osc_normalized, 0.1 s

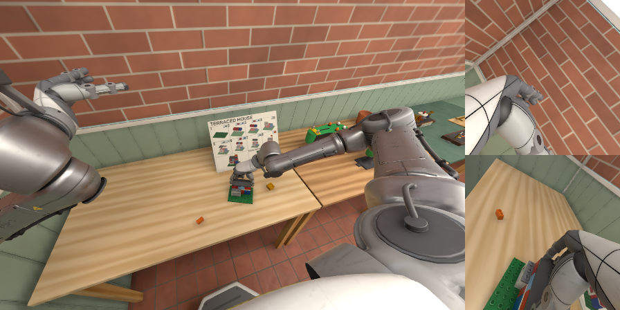R 538 -235 90, -4 2 -100, 52 85 0, 62, tips 10 -2 134, 16 102 136, 7 49 68, -11 47 60. L 589 115 600, 70 -71 2, -71 -70 -1, 104, tips 9 10 133, 25 -112 135, 6 -113 135, -11 -113 131. Camera 131 -30 722, 67 -26 -69, -36 -93 0

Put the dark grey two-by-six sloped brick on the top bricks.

[-0.002, 0.001, -0.028, 0.000, 0.000, 0.000, 0.09, 0.000, 0.000, 0.000, 0.000, 0.000, 0.000, 0.000, 0.000, 0.000, 0.000, 0.000, 0.000, 0.000, 0.000, 0.000, 0.000, 0.000, 0.000, -1.00, 0.000, 0.000, 0.000, 0.000, 0.000, 0.000, 0.000, 0.000, 0.000, 0.000, 0.000, 0.000]
